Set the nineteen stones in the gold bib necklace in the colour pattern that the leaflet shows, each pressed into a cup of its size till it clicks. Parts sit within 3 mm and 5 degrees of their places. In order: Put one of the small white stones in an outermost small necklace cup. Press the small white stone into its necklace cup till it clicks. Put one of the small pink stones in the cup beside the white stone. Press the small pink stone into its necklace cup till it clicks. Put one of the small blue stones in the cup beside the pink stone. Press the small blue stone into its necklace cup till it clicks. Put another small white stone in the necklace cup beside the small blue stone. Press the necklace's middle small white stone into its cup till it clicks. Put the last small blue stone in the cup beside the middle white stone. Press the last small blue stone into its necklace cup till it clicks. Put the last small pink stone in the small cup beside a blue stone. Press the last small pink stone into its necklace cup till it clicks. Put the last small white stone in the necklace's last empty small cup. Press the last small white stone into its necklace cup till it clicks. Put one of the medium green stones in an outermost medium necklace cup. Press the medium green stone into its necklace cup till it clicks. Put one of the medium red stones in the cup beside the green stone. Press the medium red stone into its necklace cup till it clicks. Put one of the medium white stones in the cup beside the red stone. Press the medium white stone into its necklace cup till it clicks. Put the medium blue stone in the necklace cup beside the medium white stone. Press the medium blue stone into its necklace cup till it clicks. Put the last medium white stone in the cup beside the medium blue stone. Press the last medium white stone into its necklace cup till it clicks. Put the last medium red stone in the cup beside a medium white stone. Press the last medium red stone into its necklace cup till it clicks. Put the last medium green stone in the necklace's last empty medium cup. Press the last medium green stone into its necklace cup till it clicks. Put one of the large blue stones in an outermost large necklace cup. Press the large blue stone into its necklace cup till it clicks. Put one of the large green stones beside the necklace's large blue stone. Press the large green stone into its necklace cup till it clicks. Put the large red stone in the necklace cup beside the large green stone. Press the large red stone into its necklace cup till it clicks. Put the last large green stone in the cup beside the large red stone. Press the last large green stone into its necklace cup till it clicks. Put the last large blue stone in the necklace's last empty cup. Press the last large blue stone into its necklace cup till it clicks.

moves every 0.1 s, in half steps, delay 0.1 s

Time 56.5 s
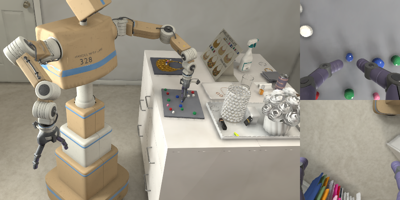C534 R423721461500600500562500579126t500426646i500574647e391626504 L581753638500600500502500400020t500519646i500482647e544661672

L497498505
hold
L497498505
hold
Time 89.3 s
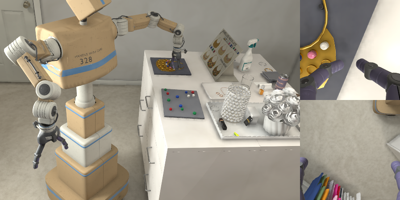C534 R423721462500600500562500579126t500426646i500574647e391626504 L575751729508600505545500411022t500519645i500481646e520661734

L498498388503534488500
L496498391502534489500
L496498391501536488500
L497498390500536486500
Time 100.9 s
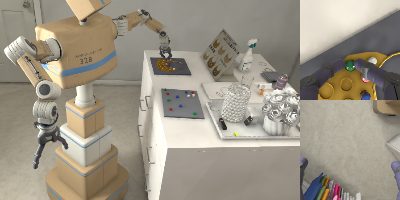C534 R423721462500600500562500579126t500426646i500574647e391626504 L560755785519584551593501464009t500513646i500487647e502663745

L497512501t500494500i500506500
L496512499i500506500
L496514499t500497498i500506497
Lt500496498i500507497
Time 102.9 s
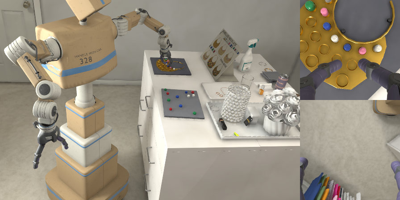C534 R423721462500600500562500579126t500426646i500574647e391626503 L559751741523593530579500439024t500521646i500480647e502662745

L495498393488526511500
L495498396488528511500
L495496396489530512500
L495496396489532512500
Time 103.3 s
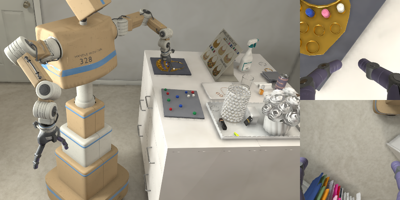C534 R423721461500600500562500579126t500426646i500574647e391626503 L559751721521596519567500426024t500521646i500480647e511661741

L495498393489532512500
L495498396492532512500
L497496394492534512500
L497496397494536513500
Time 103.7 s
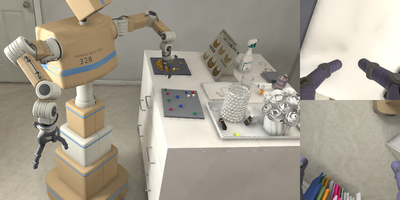C534 R423721461500600500562500579126t500426646i500574647e391626504 L558751695515599508545500411024t500521646i500480647e523661731

L496496398494536513500
L498498400494534513500e554492430
L497500401495534514500e553490422
L498500402495534514500
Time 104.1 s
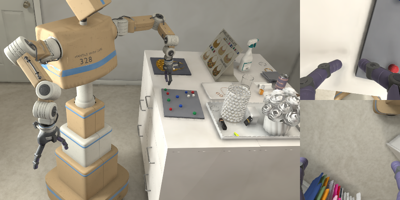C534 R423721461500600500562500579126t500426646i500574647e391626503 L558751673507600502520500402024t500521646i500480647e535659716

L497506416497530512500
L497510433499524509500
L497506464
hold
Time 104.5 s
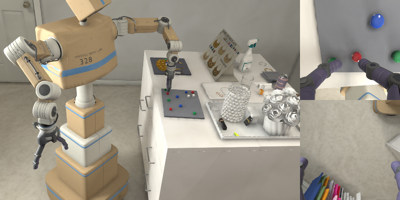C534 R423721461500600500562500579126t500426646i500574647e391626504 L558753659500600501503501400025t500521646i500480647e541660703

hold
hold
L499498502
hold
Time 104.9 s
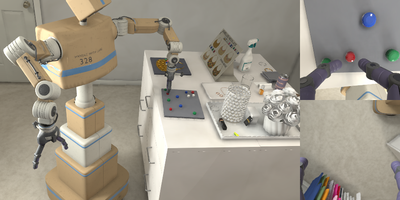C534 R423721461500600500562500579126t500426646i500574647e391626504 L558753659500600500504500400025t500521646i500480647e541660704

hold
L499498502
hold
hold
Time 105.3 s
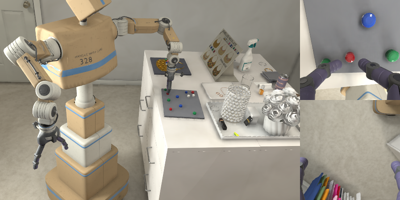C534 R423721461500600500562500579126t500426646i500574647e391626504 L558753659500600500504500400025t500521646i500480647e541660704

L499510502
L499522502
L499526502
L499520502
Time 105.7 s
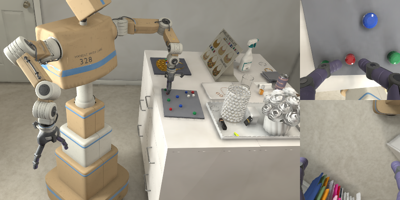C534 R423721461500600500562500579126t500426646i500574647e391626504 L558757659500600500504500400025t500521646i500480647e541662703

L499510502
hold
hold
hold
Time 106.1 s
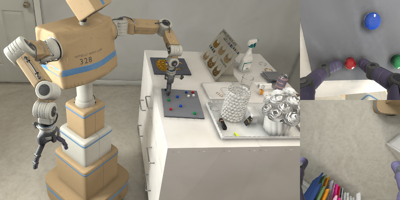C534 R423721461500600500562500579126t500426646i500574647e391626504 L558758659500600500504500400024t500521646i500480647e541662702

Lt500495500i500505500
hold
hold
Lt500496500i500505500
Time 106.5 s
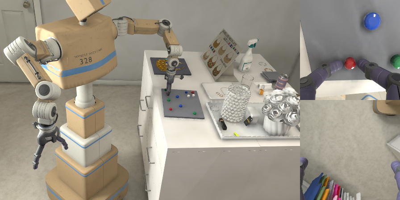C534 R423721461500600500562500579126t500426646i500574647e391626504 L558758659500600500504500400018t500517646i500483647e541662702

Lt500498499i500503499
hold
L498490503t500498499i500503499
L497472505
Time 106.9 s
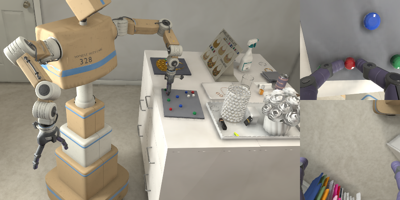C534 R423721461500600500562500579126t500426646i500574647e391626504 L558758659500600500504500400016t500516646i500484646e541662703

L497462519500498500500
L497466544500490500500
L497476568500482500500
L498482593499476502500
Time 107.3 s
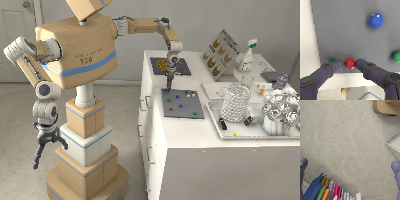C534 R423721461500600500562500579126t500426646i500574647e391626504 L558751667501600500511500401015t500516646i500484646e537660711

L497490604499472502500
L497496609500472500500
L497498609503470499500
L496498610502470501500
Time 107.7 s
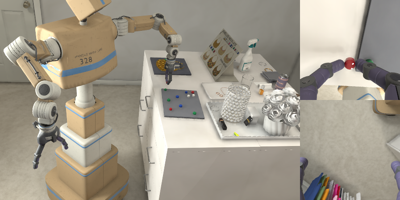C534 R423721462500600500562500579126t500426646i500574647e391626504 L557750690500600500531500405015t500516646i500484646e526660728

L497496609500472500500
L498496610501474498500
L497498609501474498500
L497498609500474500500
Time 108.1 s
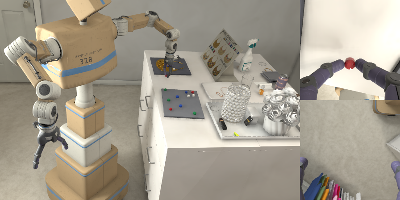C534 R423721462500600500562500579126t500426646i500574647e391626504 L557750710500600500547500412015t500516646i500484646e515661738

L495498608502476501500
L497498609503478499500
Re506502499 L497498609501478498500e482484512
L496496610501480498500
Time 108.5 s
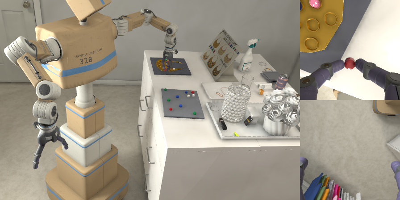C534 R423721462500600500562500579126t500426646i500574647e391626503 L556750736500600499564500423015t500516646i500484646e508659742

L497496611503482499500
L498496607503484499500
L496498606501486498500
L496502606501488498500
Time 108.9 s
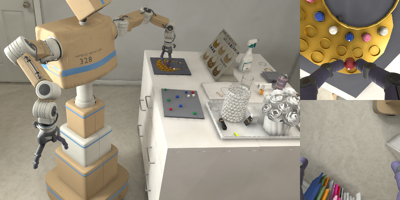C534 R423721462500600500562500579126t500426646i500574647e391626503 L556750759500600499572500431015t500516646i500484646e510658741

L495504600503488499500
L500504582503490499500
L502510562
L500518539
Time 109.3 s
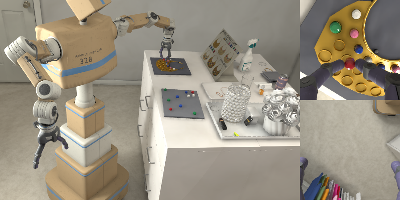C534 R423721462500600500562500579126t500426646i500574647e391626503 L556752777499600499577500436015t500516646i500484646e520665734

L495520521
hold
hold
hold
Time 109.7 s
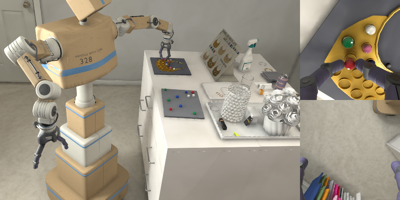C534 R423721462500600500562500579126t500426646i500574647e391626503 L555755779499600500577500436015t500516646i500484646e519666734

hold
hold
L497504501
L497508498
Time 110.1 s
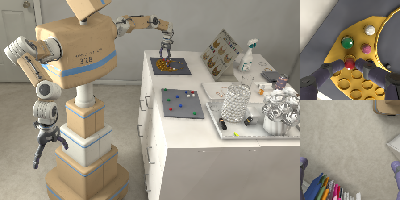C534 R423721462500600500562500579126t500426646i500574647e391626503 L556755779500600500577500436015t500516646i500484646e519666735

L497508498
L496506499
L496504499
hold
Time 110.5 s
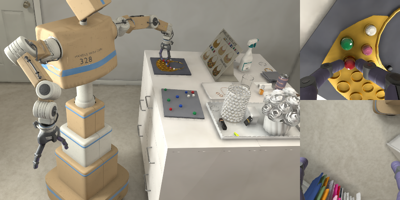C534 R423721462500600500562500579126t500426646i500574647e391626503 L555757779500600500577500436015t500516646i500484646e518666735

hold
L497496501t500499500
L497494501i500501500
L499484502t500501500i500499500
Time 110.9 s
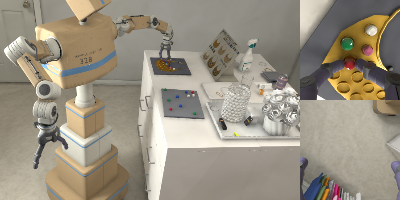C534 R423721462500600500562500579126t500426646i500574647e391626503 L555757779500600500577500436015t500516646i500484646e518666735

L497474501t500502500i500497500
L497478498i500498500
L497488498
Lt500501500i500499500
